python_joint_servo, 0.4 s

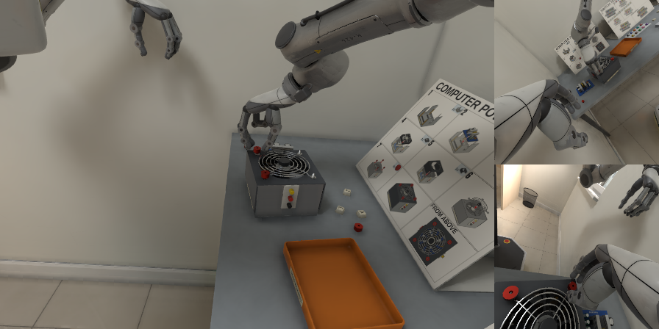R joints 69 46 -94 104 105 -33 -49, 532 -67 114, -1 3 -100, -22 98 3, 22, tips 15 31 134, 26 69 135, 7 69 135, -11 45 65. L joints 14 39 -4 133 65 -94 -9, 502 257 270, 0 -1 -100, -56 83 0, 49, tips 13 -18 134, 25 -84 135, 6 -84 135, -11 -84 131. Torso joints 849. Base. Camera -1 -447 438, 69 52 -50, 63 -77 7
right.servo_j([1.209, 0.807, -1.634, 1.807, 1.830, -0.582, -0.857])
right.gripper.move(0.022)
right.move_thumb(0.015, 0.031, 0.134)
right.move_index(0.026, 0.069, 0.135)
right.move_middle(0.007, 0.069, 0.135)
right.move_ring(-0.011, 0.045, 0.065)
left.servo_j([0.253, 0.689, -0.071, 2.328, 1.134, -1.641, -0.162])
left.gripper.move(0.049)
left.move_thumb(0.013, -0.018, 0.134)
left.move_index(0.025, -0.084, 0.135)
left.move_middle(0.006, -0.084, 0.135)
left.move_ring(-0.011, -0.084, 0.131)
torso.move(0.849)
base.move(0.000, 0.000, 0.000)

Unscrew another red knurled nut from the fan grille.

right.servo_j([1.046, 0.884, -1.624, 1.964, 0.976, -0.447, 0.143])
right.gripper.move(0.023)
right.move_middle(0.007, 0.070, 0.135)
right.move_ring(-0.011, 0.044, 0.070)
left.servo_j([0.252, 0.688, -0.073, 2.329, 1.131, -1.640, -0.163])
left.move_middle(0.007, -0.084, 0.135)
torso.move(0.850)
